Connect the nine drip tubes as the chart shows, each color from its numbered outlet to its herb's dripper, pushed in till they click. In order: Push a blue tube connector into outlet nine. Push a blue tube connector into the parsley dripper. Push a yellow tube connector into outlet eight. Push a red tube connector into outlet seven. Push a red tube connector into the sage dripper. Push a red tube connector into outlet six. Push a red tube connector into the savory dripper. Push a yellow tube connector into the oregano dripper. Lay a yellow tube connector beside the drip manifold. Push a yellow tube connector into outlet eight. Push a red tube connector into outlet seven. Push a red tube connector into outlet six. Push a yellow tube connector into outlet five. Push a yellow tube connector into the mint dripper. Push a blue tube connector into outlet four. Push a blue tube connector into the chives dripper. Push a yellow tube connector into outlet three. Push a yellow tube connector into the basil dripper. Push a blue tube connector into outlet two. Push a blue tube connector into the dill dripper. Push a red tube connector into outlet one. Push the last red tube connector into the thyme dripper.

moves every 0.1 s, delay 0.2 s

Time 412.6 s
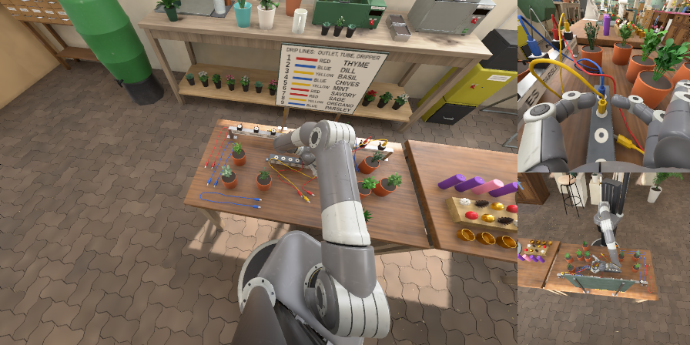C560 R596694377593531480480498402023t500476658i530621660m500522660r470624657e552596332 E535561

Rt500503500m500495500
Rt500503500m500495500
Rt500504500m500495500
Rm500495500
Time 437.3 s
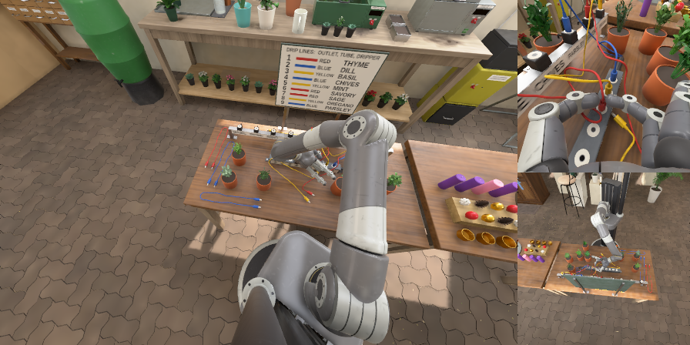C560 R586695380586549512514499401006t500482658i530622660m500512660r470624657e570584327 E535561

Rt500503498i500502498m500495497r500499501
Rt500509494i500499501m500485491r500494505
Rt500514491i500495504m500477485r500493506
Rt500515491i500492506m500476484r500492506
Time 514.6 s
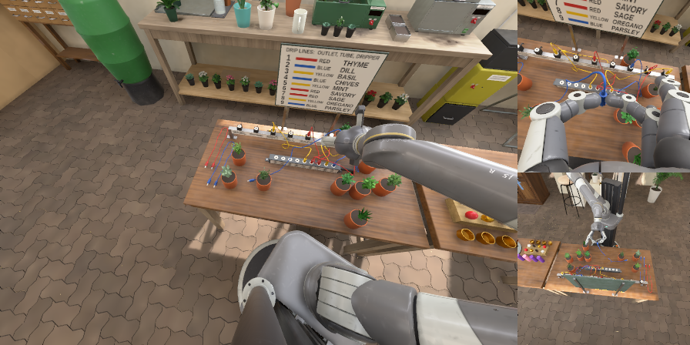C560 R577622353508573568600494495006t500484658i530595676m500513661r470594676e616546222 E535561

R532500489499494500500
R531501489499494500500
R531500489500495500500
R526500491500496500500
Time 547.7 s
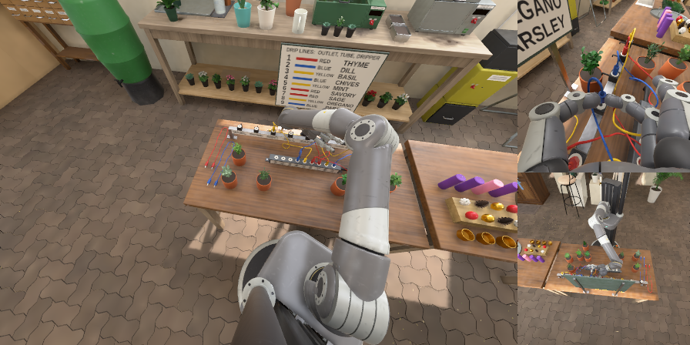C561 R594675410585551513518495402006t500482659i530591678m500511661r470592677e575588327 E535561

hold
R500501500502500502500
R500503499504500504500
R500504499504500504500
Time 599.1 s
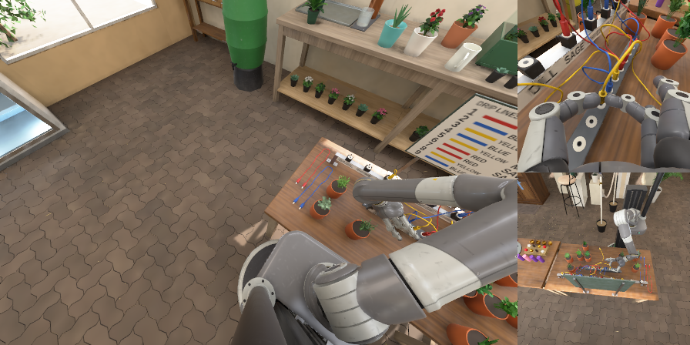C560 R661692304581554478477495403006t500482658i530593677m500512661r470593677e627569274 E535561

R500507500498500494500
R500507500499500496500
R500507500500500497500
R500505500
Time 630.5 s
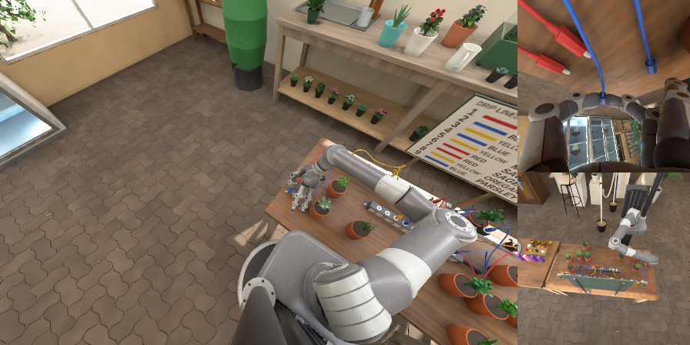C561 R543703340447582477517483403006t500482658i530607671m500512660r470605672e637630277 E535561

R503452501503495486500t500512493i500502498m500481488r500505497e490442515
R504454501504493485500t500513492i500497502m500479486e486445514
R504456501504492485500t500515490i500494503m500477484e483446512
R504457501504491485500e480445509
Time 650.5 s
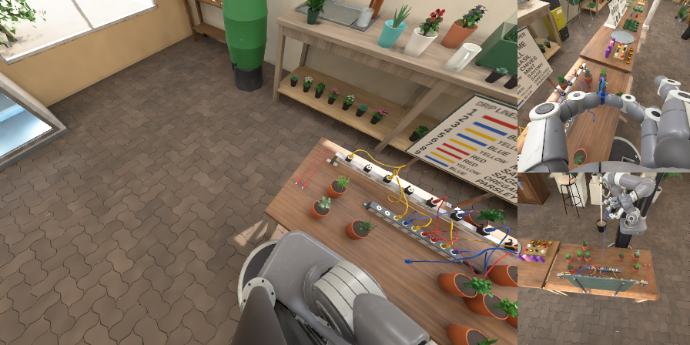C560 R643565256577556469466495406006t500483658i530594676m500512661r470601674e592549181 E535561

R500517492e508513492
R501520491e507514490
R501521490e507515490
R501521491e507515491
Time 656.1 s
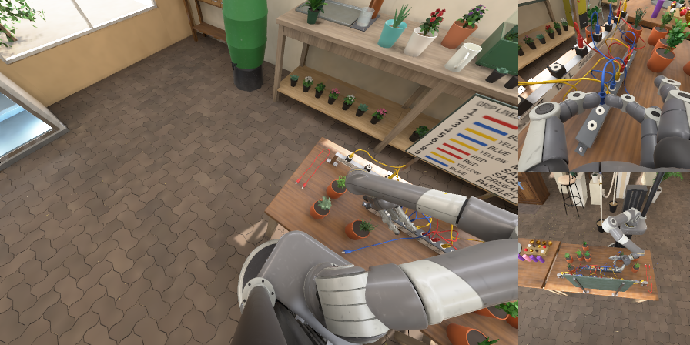C561 R653683310584549479478497403006t500482659i530594676m500511661r470601674e641590259 E535561

R499510499
R499504500t500515490m500478485
Rt500512492i500498501m500483489r500498500
R500500500t500508494i500497501m500488493r500498501
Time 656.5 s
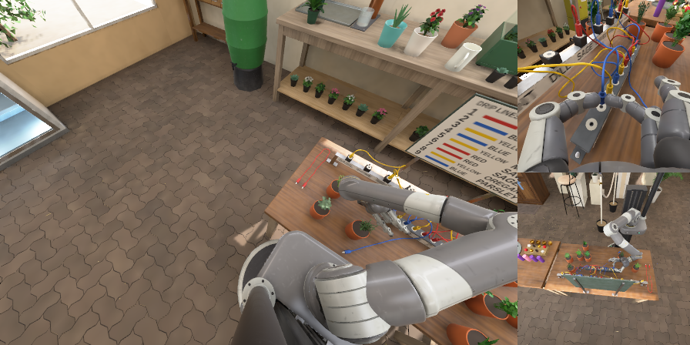C560 R654692310586546480478499402006t500482659i530594676m500511661r470601674e641597264 E535561

Ri500498501r500498501
Ri500501500r500497501
R500501500r500499500
R501502500
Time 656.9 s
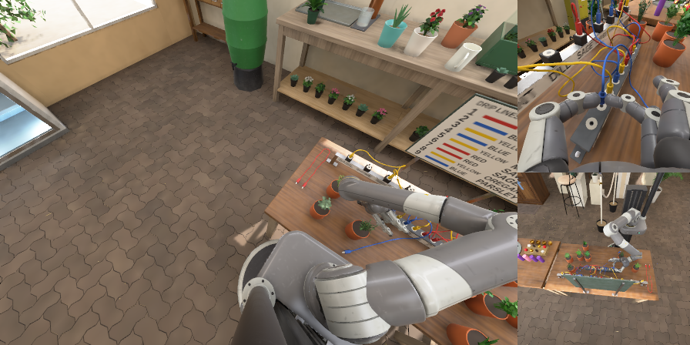C560 R654692310586547480478499402006t500482659i530592677m500511661r470599675e641597264 E535561

R501504500r500498501
R500506499501500500500
R500507500
R500506500
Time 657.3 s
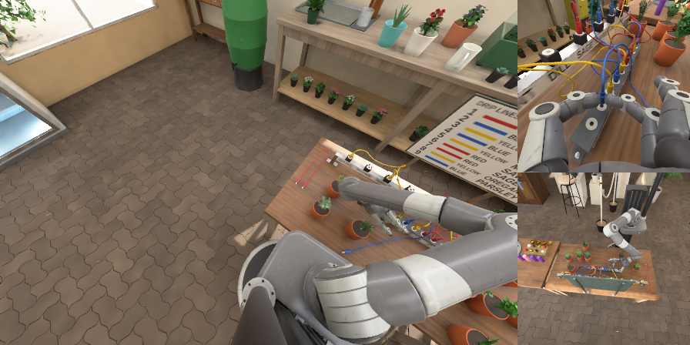C560 R654693310586547480478499402006t500482658i530594677m500511661r470597675e641598264 E535561

R500504500e502506498
R500502500
R500502500t500510494i500501500m500486492
Rt500512493m500484490
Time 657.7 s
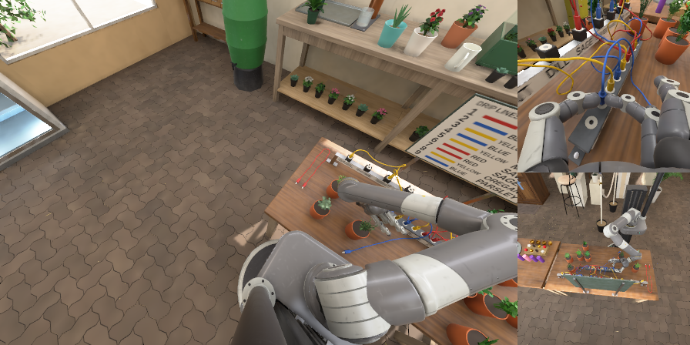C560 R654696310586547481478499402006t500482658i530594677m500511661r470595677e642600264 E535561

Rt500513492m500481488
Rt500514491m500479486
Rt500516490m500476484
R500502500
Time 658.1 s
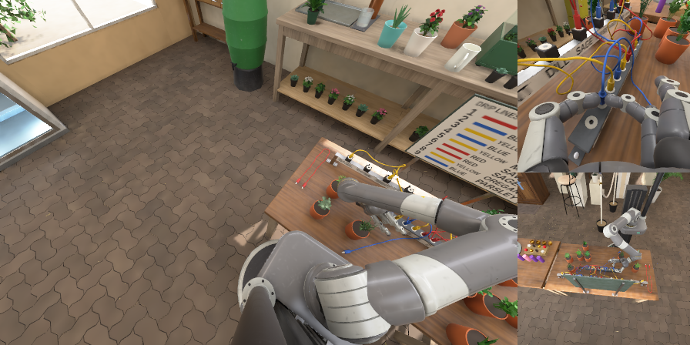C560 R654696310586547481478500402006t500482658i530595677m500512661r470595677e642601264 E535561

R500504500
R499507499
R500510499
R500510499
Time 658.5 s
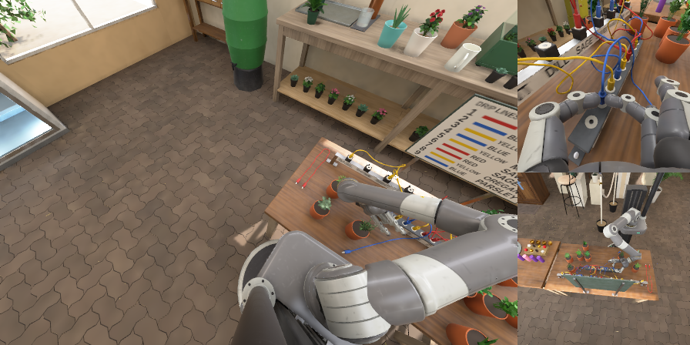C560 R654697310586546481478500402006t500482659i530595677m500511661r470595677e642601264 E535561

R500510499
hold
hold
R501501499e501503497
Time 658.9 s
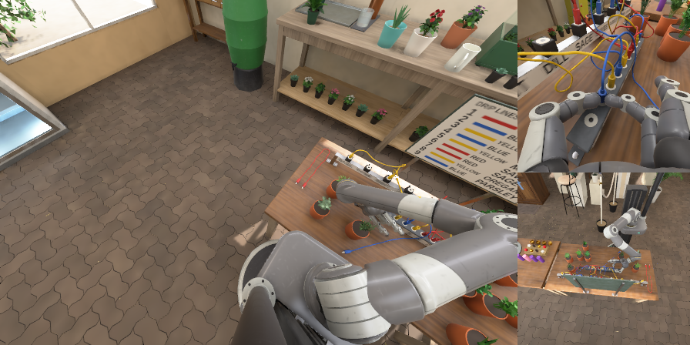C560 R654699310587546481479500402006t500482659i530595677m500511661r470595677e642603265 E535561

R500497499e501500496
Rt500515490m500478486r500499500
R501497500t500516489m500478485
Rt500517489m500477484
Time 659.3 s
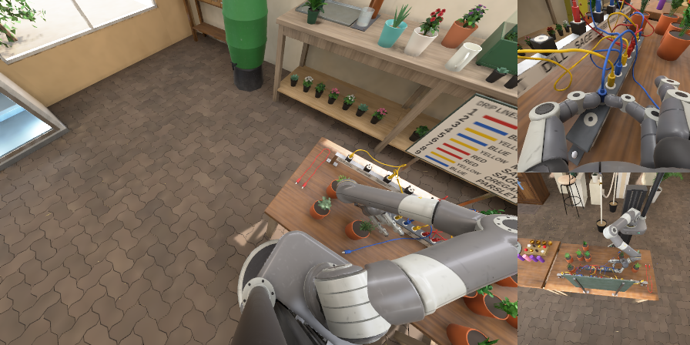C561 R653699310586547481478499402006t500482659i530595677m500511661r470595677e642603264 E535561

hold
Rt500513492m500482488
Rt500504498m500493497
Rt500499500m500501500
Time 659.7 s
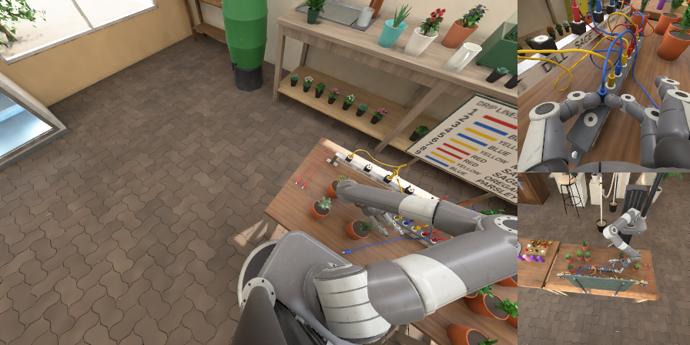C561 R653699310586547481478499402006t500482659i530595677m500511661r470594677e642603264 E535561

Rt500498500m500502500
Rt500496500m500504500
Rt500495500m500505500
Rt500492499i500514492m500511499r500515492
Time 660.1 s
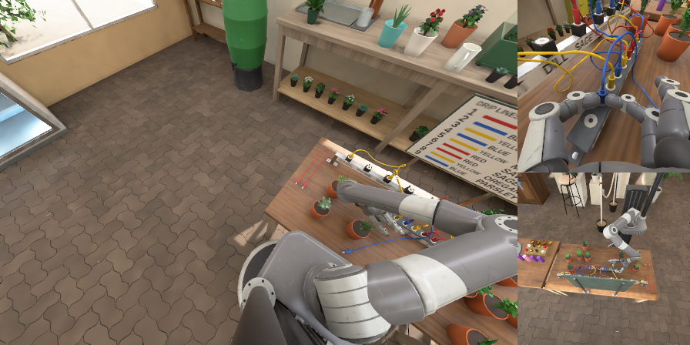C560 R654698310586547481478500402007t500481659i530595677m500512661r470594677e642603264 E535561

Rt500495499i500521488m500509499r500517491
Rt500497499i500522486m500506499r500520488
Ri500514490r500516489
Ri500506495r500514490
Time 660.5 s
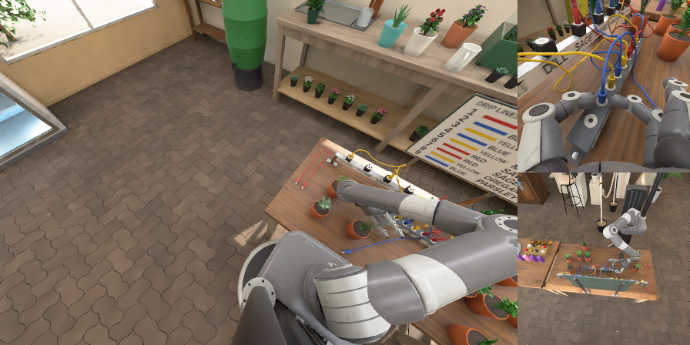C560 R654698310586547481478499402024t500475658i530611668m500522660r470607670e642603264 E535561

Rt500501500i500509492r500509493
Rr500505496
R500498500i500508493r500502498
R500495500i500505496
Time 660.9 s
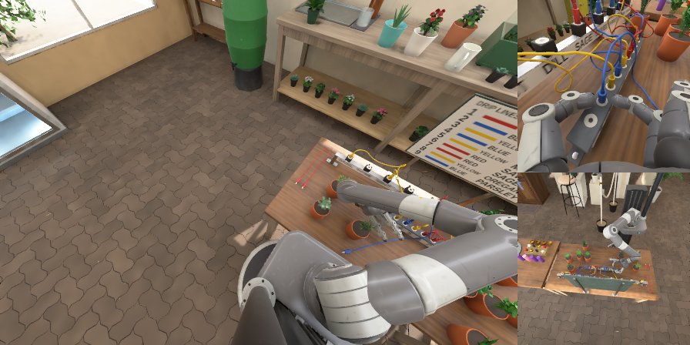C560 R654698310586547481478499402025t500475657i530619662m500523660r470623659e642603264 E535561

R501492500r500501499
R501491500i500501499
R501493500
R501495500
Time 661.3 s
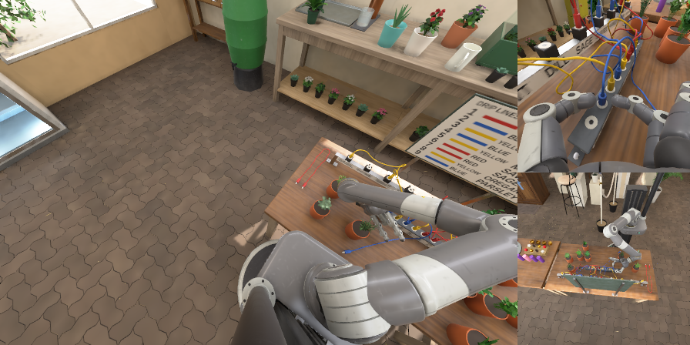C560 R654696310586547481479499402024t500476657i530625657m500523660r470624657e642601264 E535561

R501497500
hold
hold
R502500500
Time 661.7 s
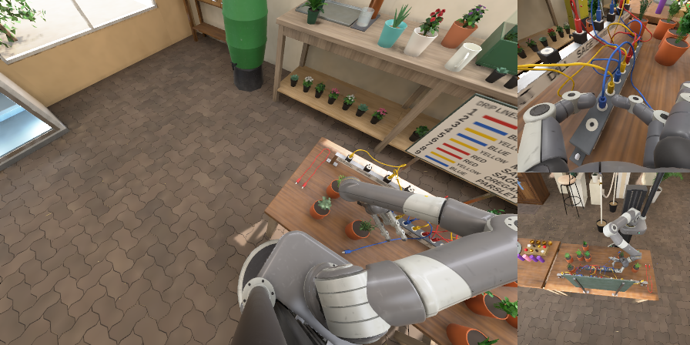C560 R654694310586547481478500402024t500475658i530625657m500523660r470625657e642599263 E535561

R503500500e503504494
R504501499
R504501499
R503500500
hold
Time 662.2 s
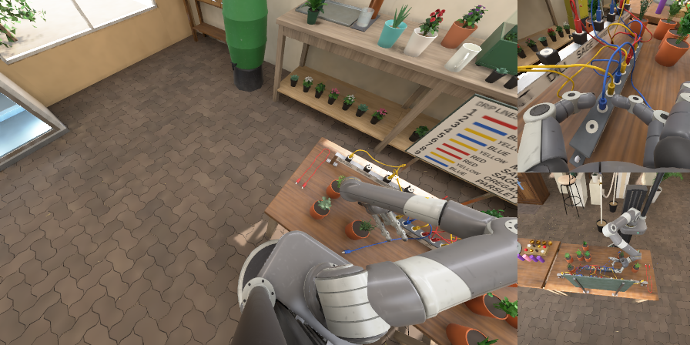C560 R656694310586547480478499402024t500475658i530625657m500523660r470625657e643600261 E535561

hold
hold
Rt500505500m500495500
hold
Rm500495500
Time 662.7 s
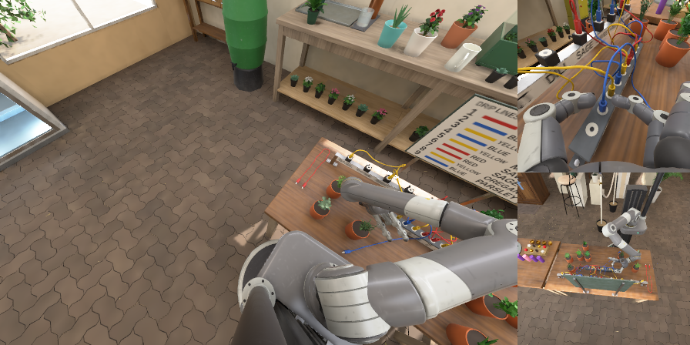C560 R656694310586547481478499402023t500476658i530625657m500522660r470625657e643600261 E535561

Rt500503500m500495500
Rt500503500m500495500
Rt500503500m500495500
Rt500504500m500495500
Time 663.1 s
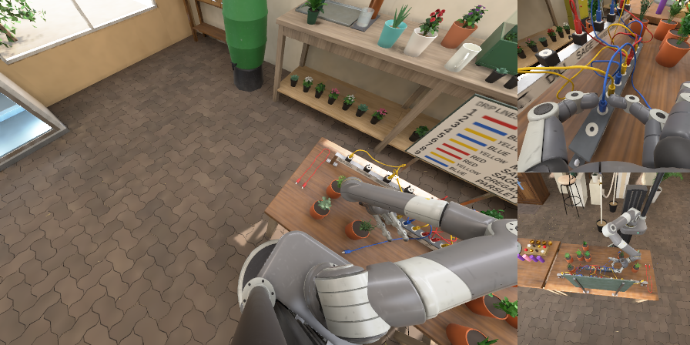C560 R656694310586547481478499402013t500480658i530625657m500516660r470625657e643600261 E535561

Rt500504500m500495500
Rt500504500m500495500
Rt500504500m500499500
Rt500500499m500499499
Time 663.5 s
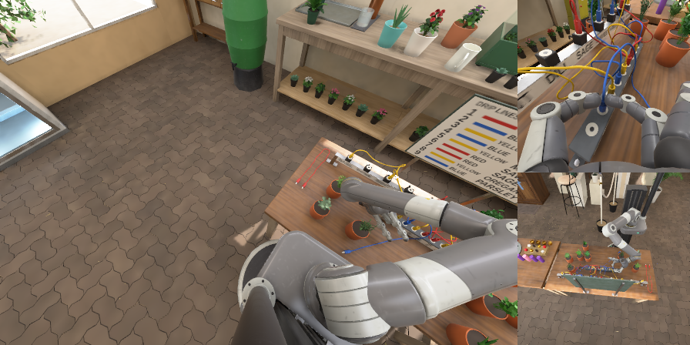C560 R656694310586547481478499402004t500484658i530625657m500511660r470625657e643600261 E535561

Rt500505496i500497502m500490494r500496503
Rt500511493i500494505m500481488r500493506
Rt500515491i500493506m500476484r500493506
Ri500492506r500492506
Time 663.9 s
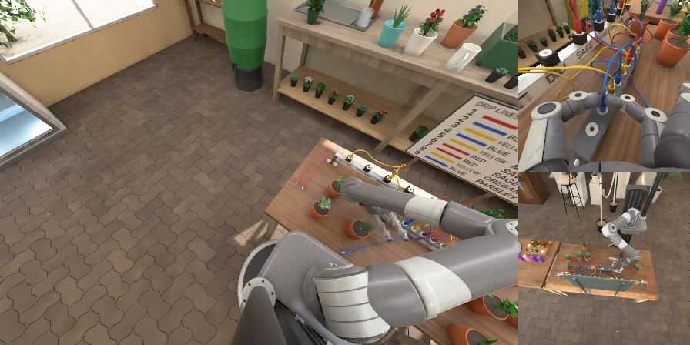C560 R656694310586547481478499402001t500485657i530623658m500509660r470623659e643600261 E535561

Rt500512493i500492506m500480487r500492506
Rt500509495i500492506m500484491r500492506
Rt500506497i500492505m500490495r500492505
Ri500492505r500492505
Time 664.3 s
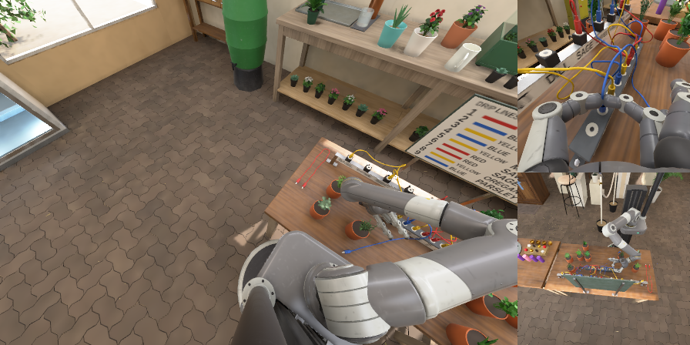C560 R656694310586547481478500402000t500487657i530613666m500508659r470612667e643600261 E535561

R500501500i500492505m500489494r500492505
R499501500i500492505r500492505
R499503500t500507496i500492504m500487493r500492504
R499505500t500509495m500485491r500495502
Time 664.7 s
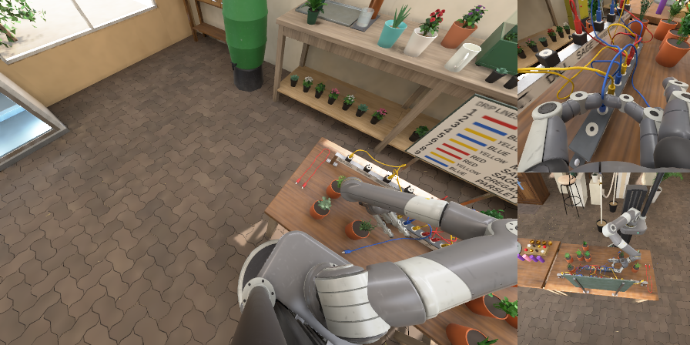C560 R656694310586547481478500402000t500486657i530604672m500508660r470604672e643600261 E535561

R499507499t500510494m500483489r500497501
R499508499t500512493i500496501m500481488r500497501
R499508499t500513492i500497501m500479486
Rt500514492m500477485
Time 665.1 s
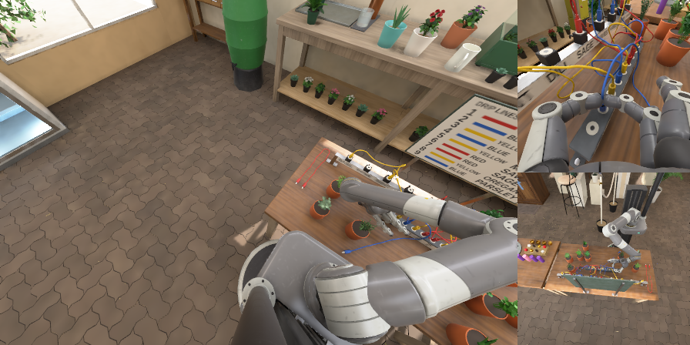C560 R656695310587546481479500402000t500487657i530597675m500508659r470597675e643601262 E535561

R499506499
R499504498
R499502498
hold
hold
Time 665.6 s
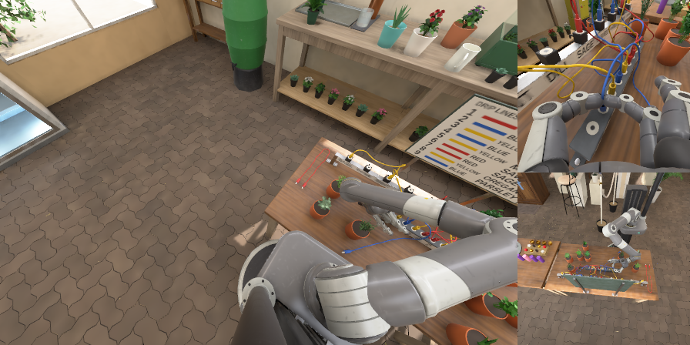C560 R656695310586547481479500402000t500487657i530595676m500508659r470595676e643601262 E535561

R500501500
R499500500t500508495i500508497m500486491r500507497e500502500
R497498500t500497499i500520489m500502498r500520489
R495496501t500489501i500522487m500513500r500522486
R494494502t500488501i500518488m500515500r500520486
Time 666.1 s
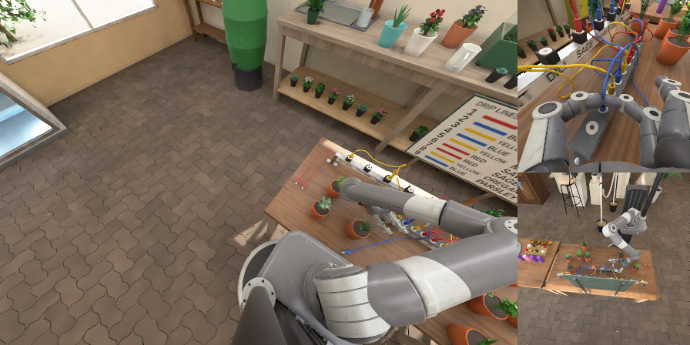C560 R656695310586547481478500402000t500487657i530596675m500508659r470596675e642600262 E535561

R494494501t500490501i500514489m500513502r500513489
R497497500t500495500i500508493m500506501
Rm500501501
Rr500502499
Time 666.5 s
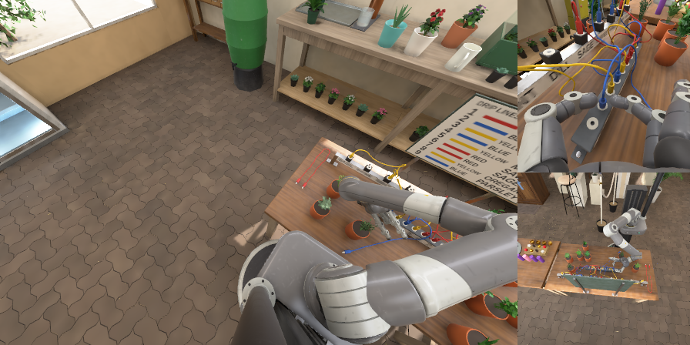C560 R654692310586547481479500402022t500477658i530620661m500521660r470621660e642597264 E535561

hold
R499500500t500501501
R497496501
R495491501e499493500
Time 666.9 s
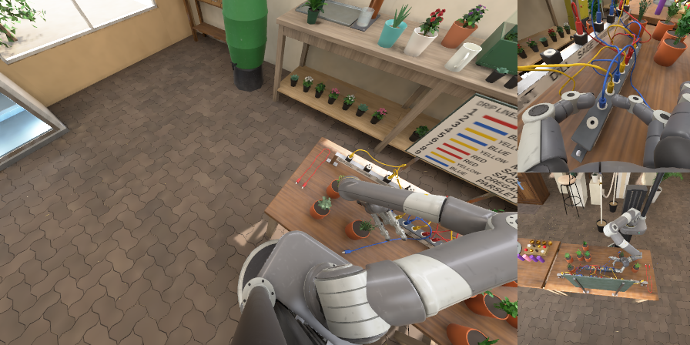C560 R653692310586547481478499402025t500475657i530624657m500523660r470626656e641597264 E535561

R493479502501500502500e499485493
R492469501501500504500e498475486
R492462499501499507500e499473473
R493462495501499511500e502478458
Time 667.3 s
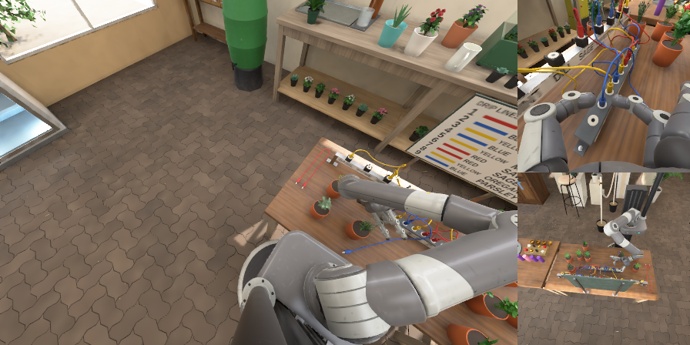C561 R651686311585549481479500402024t500476658i530625657m500523660r470625657e640590261 E535561

R496468489501499514500e505489447
R499476485501498516500e505501440
R499482483501498517500e504510438
R500483481501497517500e500515441
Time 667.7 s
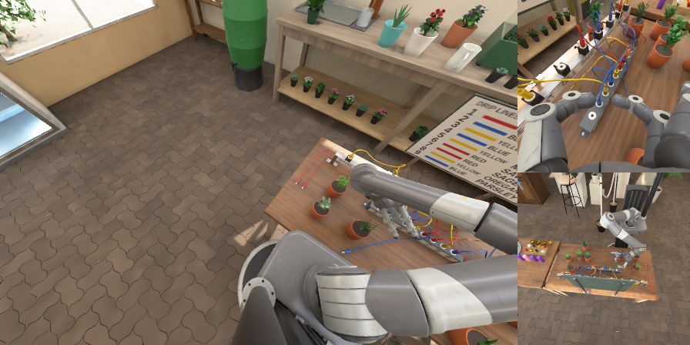C560 R648672309577561483480498402024t500476658i530625657m500523660r470625657e642585246 E535561

R500484481500497517500e498516445
R500484481500498517500e496517451
R499484482500498518500
R499485481500498518500
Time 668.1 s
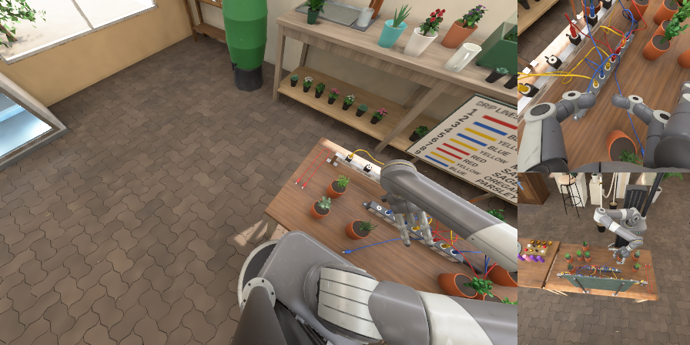C560 R647665301560579487486495401024t500476658i530625657m500523660r470625657e642590220 E535561

R499487481499498518500
R499489482499499518500
R497498484499499518500e495513480
R495508484499499517500e497520484
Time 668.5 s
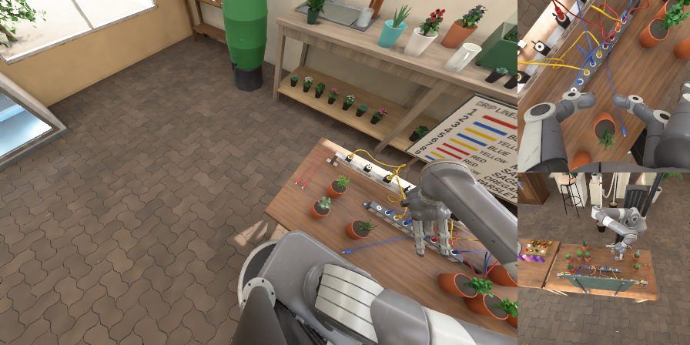C560 R646658292534593489492491401024t500476658i530625657m500523660r470625657e637595201 E535561

R492517485499499517500
R490522486499500518500
R490525486499500518500e498525491
R491526486499500518500
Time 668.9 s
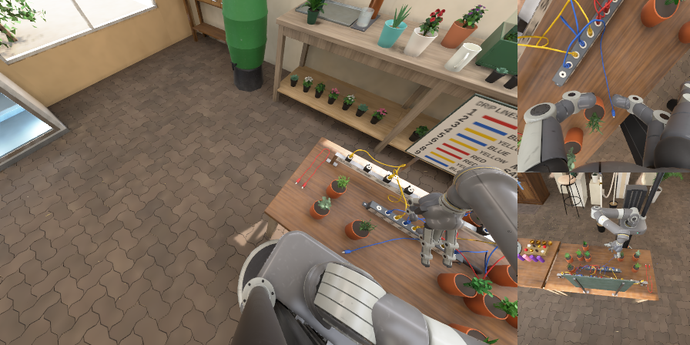C560 R643661285512599488496489401024t500476658i530625657m500523660r470625657e636602195 E535561

R491527486499500518500
R490526486498500518500e498522494
R490526487498500517500e498523496
R490528488498500516500e498523498
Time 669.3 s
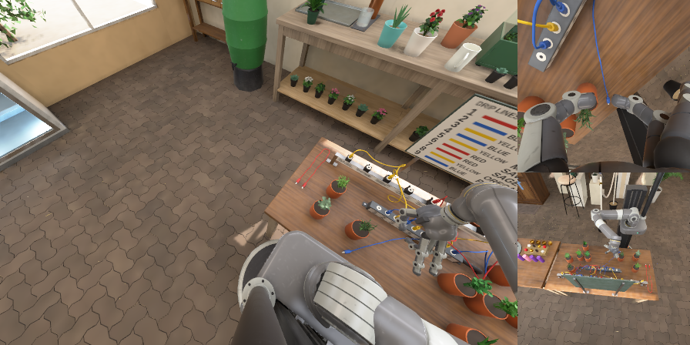C560 R638672279484598487499487401024t500476658i530625657m500523660r470625657e635612191 E535561

R491532491498500514500e499524501
R493536495498500512500e499527502
R494541499499501510500e499532506
R495541501499501508500e498532507
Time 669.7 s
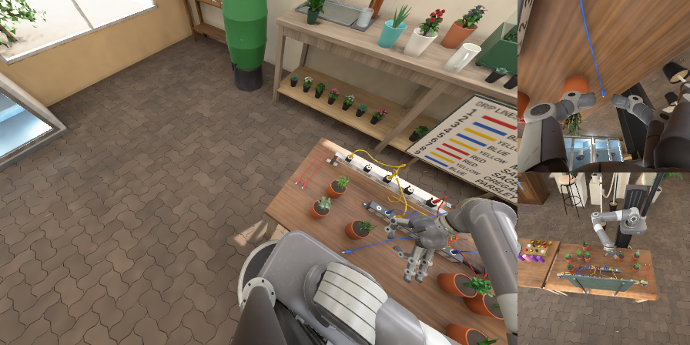C560 R633685274461591485503485401024t500476658i530625657m500523660r470625657e634623190 E535561

R495537501499501505500e497529506
R496532501499501503500e496525504
R498524500e496519503
R500516499500500500500e496514501
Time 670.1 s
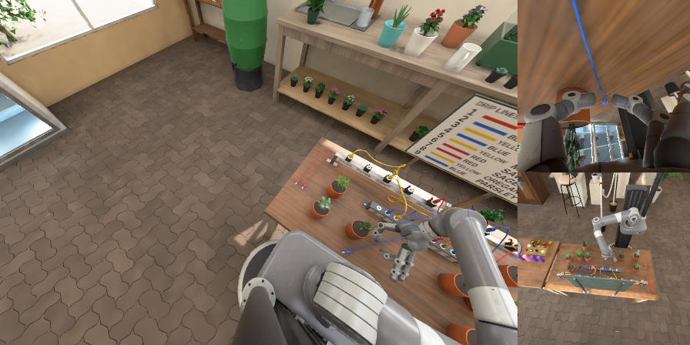C560 R630702274449584483504483402024t500476658i530625657m500523660r470625657e633636192 E535561

R501509497500500500500
R501506495
R503503491500501500500
R504501487
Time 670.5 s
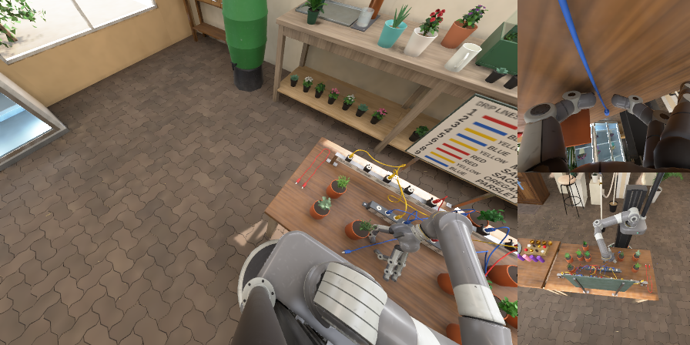C560 R630710273447583483504483402024t500476658i530625657m500523660r470625657e632643193 E535561

R504501482500502499500t500499500
R505500479500503499500e490499483
R505500477499503500500e489500483
R505500478
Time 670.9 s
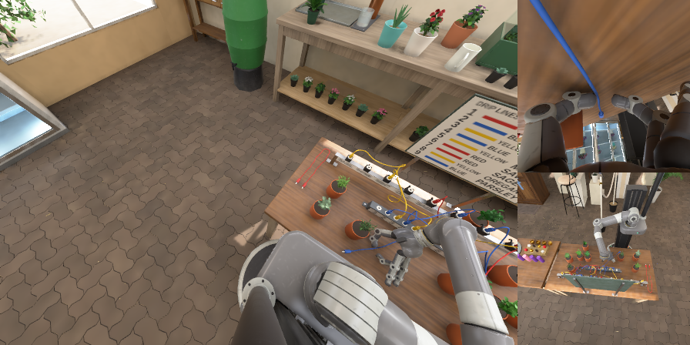C561 R631711268447584485502483401023t500476658i530625657m500523660r470625657e629642188 E535561

R505501479500502500500e492492485
R506500478500503500500e494485485
R506500479e494488487
R504499483499502500500e493494489
